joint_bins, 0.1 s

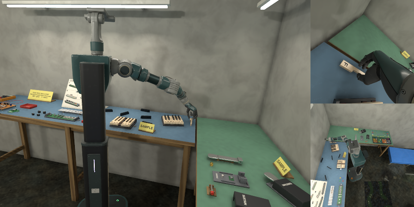R joints 10 70 -23 57 40 -70 99, 339 -738 48, 1 0 -100, -35 -94 0, 21, tips 15 29 124, 24 65 126, 6 64 125, -10 40 66, -22 38 60. Torso joints 830. Base. Camera -1089 -217 590, 95 -13 -28, -12 -99 5

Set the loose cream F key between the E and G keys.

124 121 144 128 117 124 122 54 128 128 128 128 128 128 128 128 128 128 128 128 128 128 128 128 128 128 128
